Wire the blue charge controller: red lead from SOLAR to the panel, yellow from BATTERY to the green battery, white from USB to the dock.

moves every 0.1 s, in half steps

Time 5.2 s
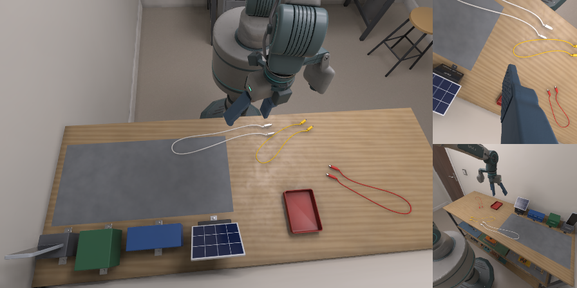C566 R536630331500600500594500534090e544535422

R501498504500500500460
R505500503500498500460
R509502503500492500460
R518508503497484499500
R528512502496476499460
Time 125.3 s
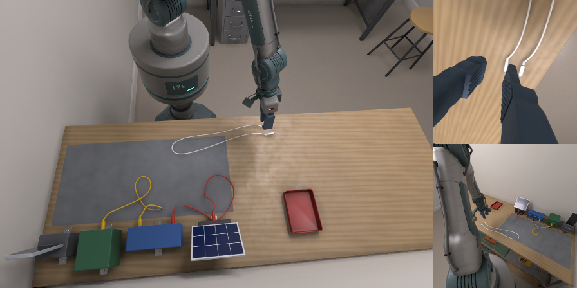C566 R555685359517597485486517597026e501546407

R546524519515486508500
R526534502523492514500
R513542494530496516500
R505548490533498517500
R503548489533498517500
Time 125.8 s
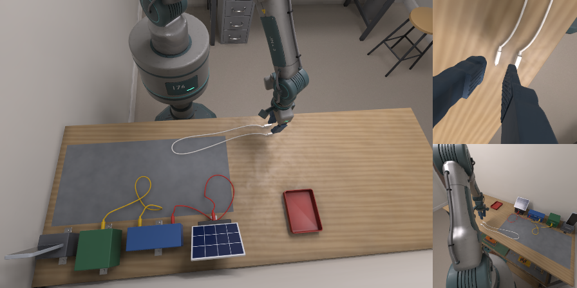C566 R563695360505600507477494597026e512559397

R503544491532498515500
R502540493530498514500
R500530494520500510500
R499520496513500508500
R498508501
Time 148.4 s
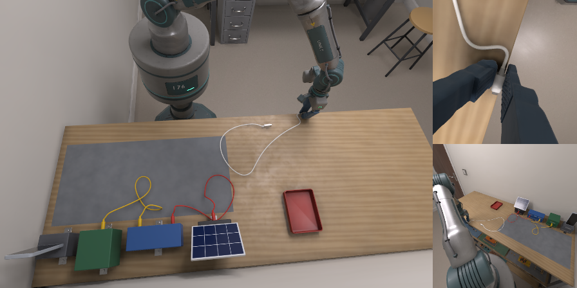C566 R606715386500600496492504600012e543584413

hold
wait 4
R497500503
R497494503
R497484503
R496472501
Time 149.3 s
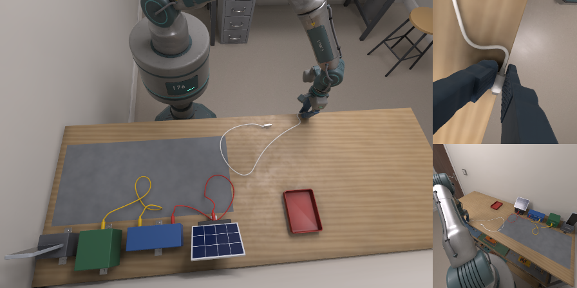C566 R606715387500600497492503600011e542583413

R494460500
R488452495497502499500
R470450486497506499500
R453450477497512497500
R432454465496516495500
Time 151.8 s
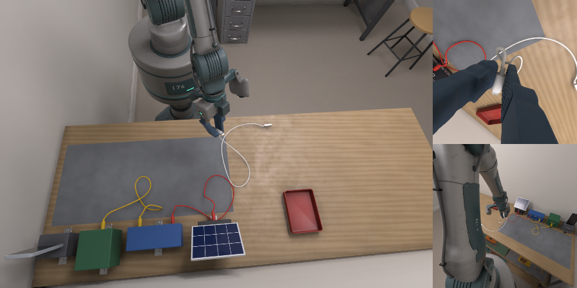C566 R506672338512596475568510572011e474536410

R393506479499520504500
R393506479499522504500
R393506479501520504500
R395506479501520504500
R395506479499520503500
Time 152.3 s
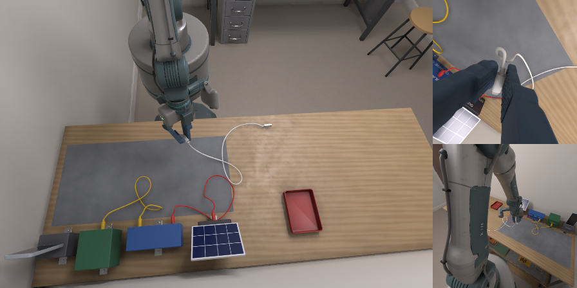C566 R479674332506596473580511559011e465537406

R393506479497520503500
R393506479499520504500
R395506479499520504500
R395506479499520503500
R395508479497520503500
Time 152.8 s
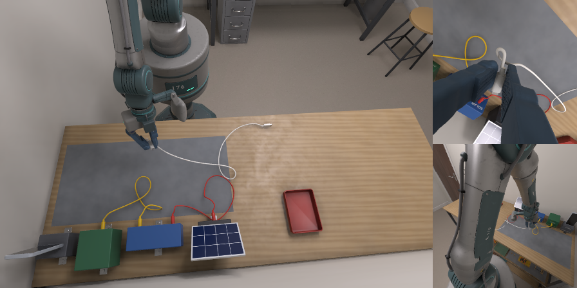C566 R451676326500596472589513544011e455538402

R395506479497522503500
R394506477497520503500
R395506479497520503500
R395506479497520503500
R395506479497520503500
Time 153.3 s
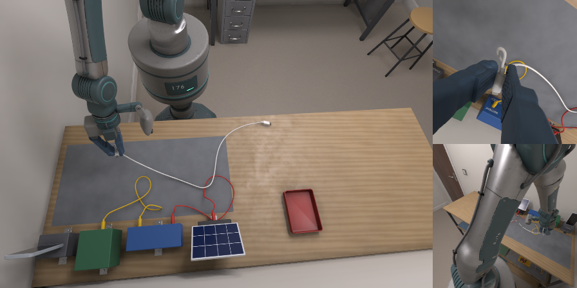C566 R423678320494595470595515526011e444542396

R395506479497520503500
R397506478497520503500
R404504480497518503500
R415504483495516504500
R438502488497512503500
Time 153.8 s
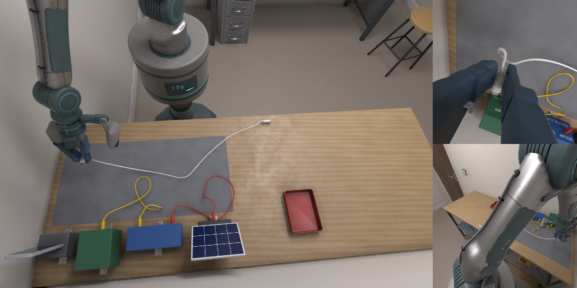C566 R397680314488594469598516510011e432548391

R462502493499508503500
R482498497
hold
R501498502498500501500
hold
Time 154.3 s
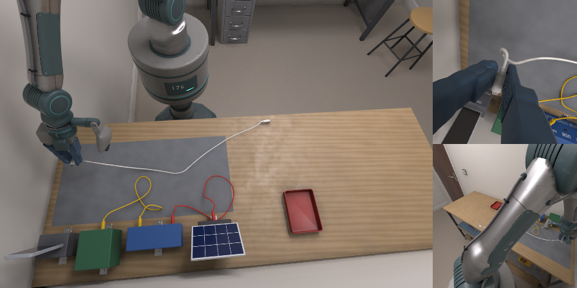C566 R392681313485594469598517506011e430549390

hold
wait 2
R503496503
R505496503
R505496503
hold
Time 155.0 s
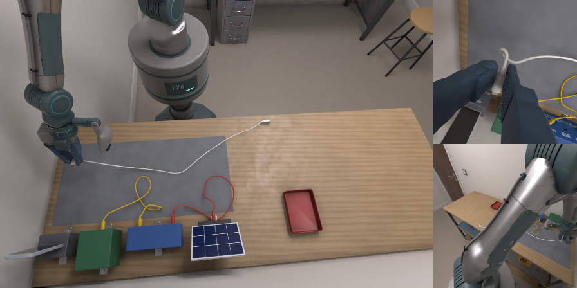C566 R392681313486594469598517506011e430549390

hold
hold
B499492500
B497478500
B496466500
B496466500
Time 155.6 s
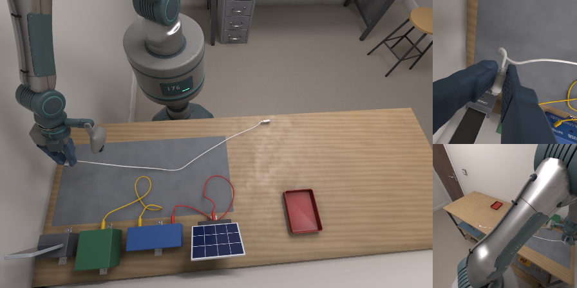C566 R385681311485594468598518506011e423549389

B498477500
hold
hold
hold
hold
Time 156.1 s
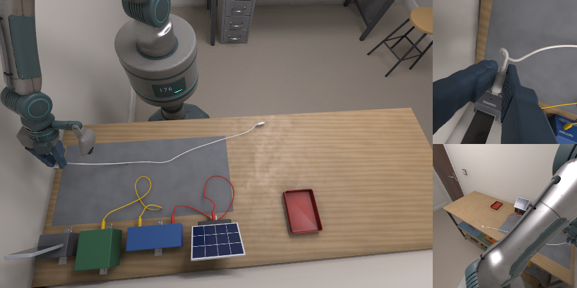C566 R380680310485594468598518506011e418549387

hold
hold
hold
R502504493
R500514481
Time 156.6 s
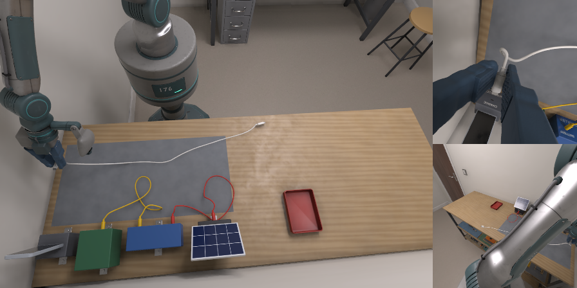C566 R379681309486594468598517506011e417550387

R501530464501500497500
R503540449501500497500
R503550438503500497500
R505550431506498494500
R506546433512498490500
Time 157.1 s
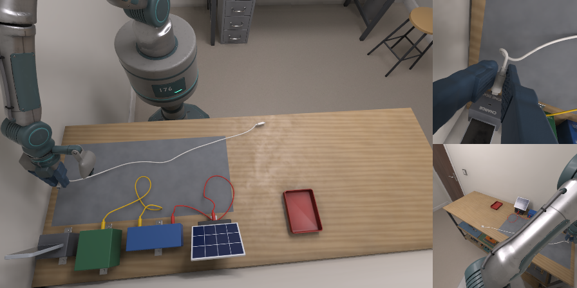C566 R380691297488595472599514506011e414562373

R505540437517498486500
R505534442520498485500
R505530442522498483500
R506526446520500483500
R505524450519500486500
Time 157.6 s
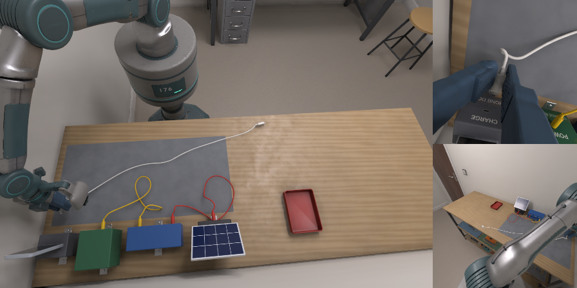C566 R381703278503600491600498509011e409585358

R504516459512498492500
R504512467505498496500
R504504480
R503502489
R501498496
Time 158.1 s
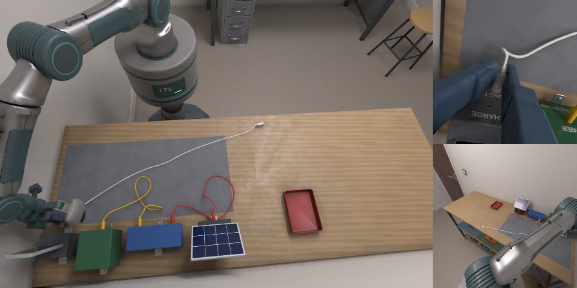C566 R382706270507600497599493510011e409599352

hold
hold
hold
R503496501
R502496499
R501496496501502502500
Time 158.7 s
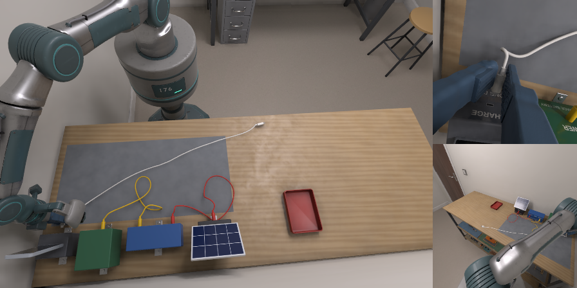C566 R382706270507600497599493510011e409600352

R500496494
R503496495
R503498495
R502496493
R501498491
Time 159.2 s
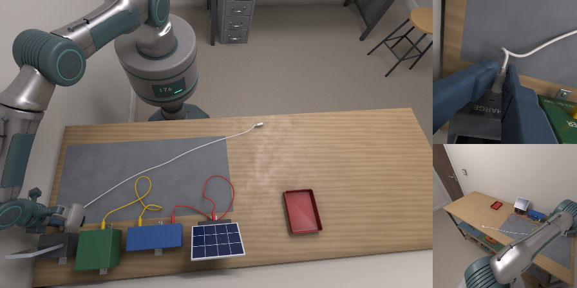C566 R382706267507600497599494509011e409603351

R501496491
R502496493
R502496493
R501498491
R501498491
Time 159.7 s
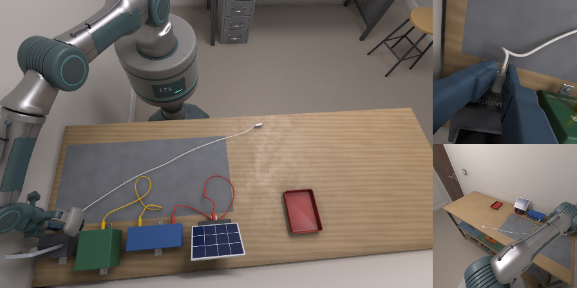C566 R382706265507600497599494509011e409606349

R503498489
R503498484
R501498502500500500500
R501498502498500501500
hold
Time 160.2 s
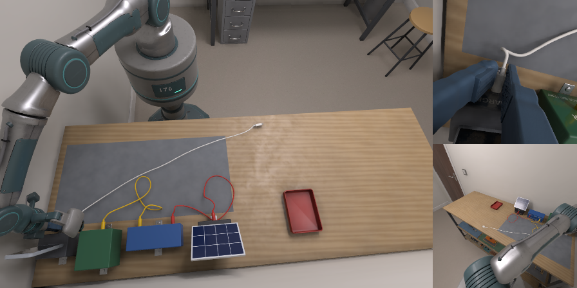C566 R382706264507600498599494509011e409608349

hold
hold
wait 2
R503496503
R502494506
hold
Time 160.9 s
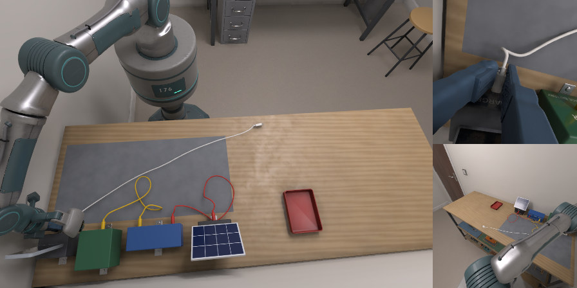C566 R382706264506600498599494509011e409606349

R503494503
R502494499
R503494497
R502494493
R503494491
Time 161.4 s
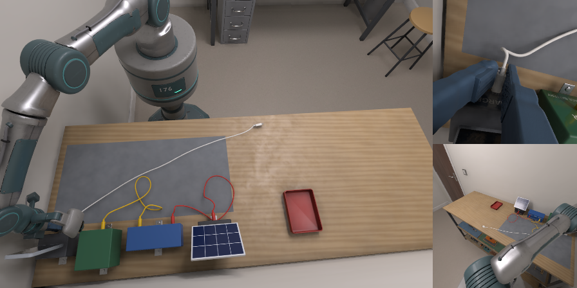C566 R382706264507600499599494509011e409608349

R503494489
R504494486
R503494482
R501498502500500500500
R501496504498500501500
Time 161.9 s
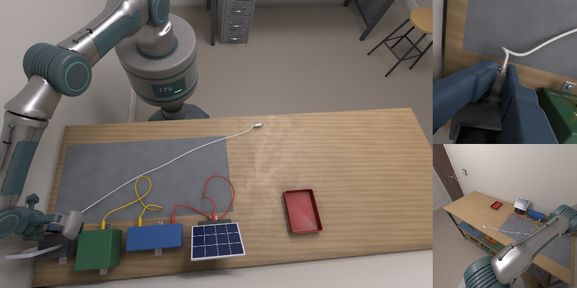C566 R382706263506600499599494509011e409610349

hold
hold
hold
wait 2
R503496503498498501500
R504496499
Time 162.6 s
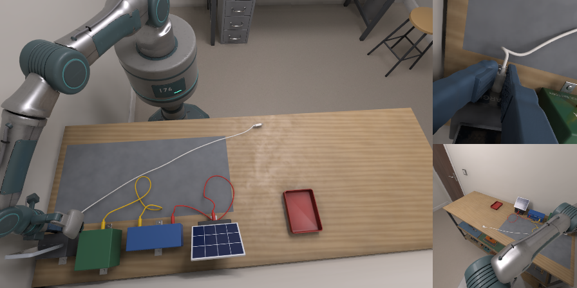C566 R382706263506600497599494509011e409607349

R504496499500500500500
hold
R503496503
R502496508
hold
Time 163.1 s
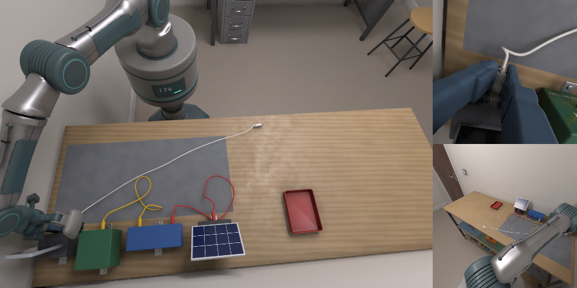C566 R382706263506600498599494509011e410608349

hold
hold
R502496506
hold
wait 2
R502496506500500500514
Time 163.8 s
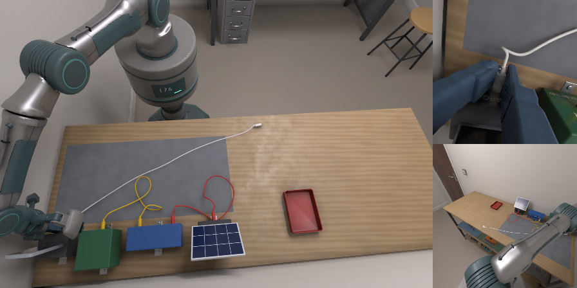C566 R382706263506600498599494509011e409608349

hold
hold
R501496502
hold
R502498506
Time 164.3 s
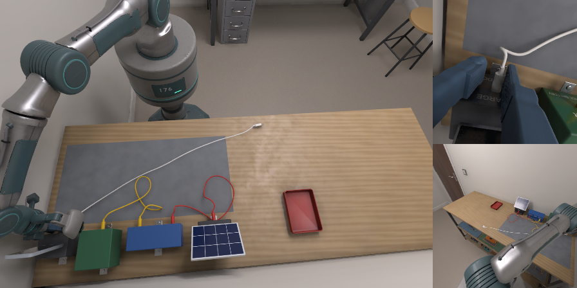C566 R382706263506600498599494509026e409608349

R502496508
R504490507
R506484505
R504472505
R502458512
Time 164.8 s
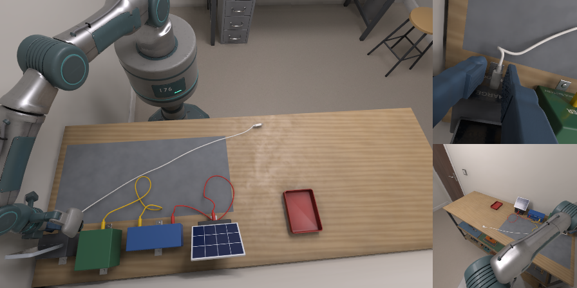C566 R383702264506600498599494509026e410605350

R500444525
R499438542
R500434559500498500500
R509438568500494500500
R529450571499490498500
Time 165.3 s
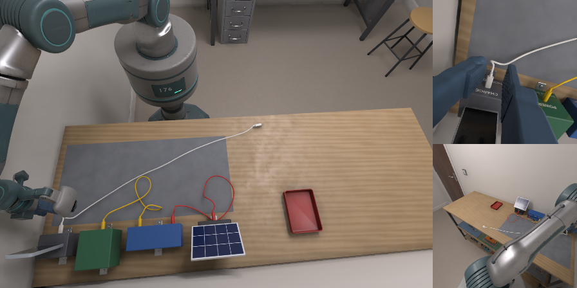C566 R383687277506600497599494512026e411584358

R552468565499484498500
R574482561499478498500
R589492556497476499500
R593496554497474499500
R595496554497472499500
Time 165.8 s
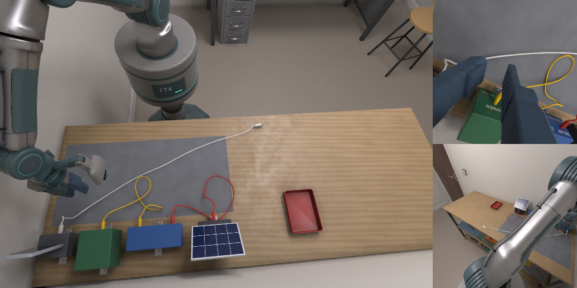C566 R404685292507600496595494532026e420565368

R595496554497472499500
R595496554497474497500
R593496554497474497500
R593496554497474497500
R595496554496474499500
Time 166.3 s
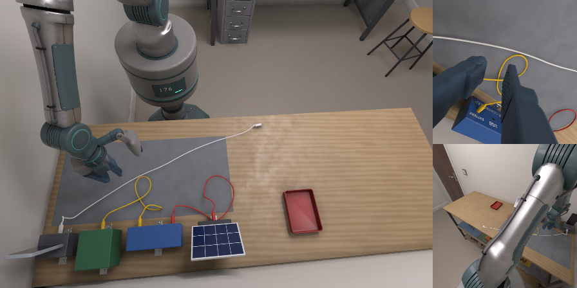C566 R428684306510599494584495554026e432554376

R595496554496472499500
R595496554496472499500
R593496554497474497500
R593498554497474497500
R593498554495472497500
